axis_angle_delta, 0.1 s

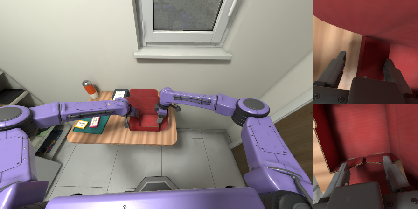R 519 -35 74, 2 19 -98, 100 -8 1, 66. L 545 148 62, 37 -8 -93, -8 -99 6, 74. Base. Camera 123 -3 675, 64 -3 -77, -4 -100 0

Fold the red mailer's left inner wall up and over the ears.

right position: 0.0 -0.1 -1.0; rotation: -0.58 0.81 0.04 0.8; gripper: 6.7
left position: 1.2 2.1 -2.1; rotation: 0.11 -0.99 0.09 17.0; gripper: 7.4
base: 0.0 0.0 0.0
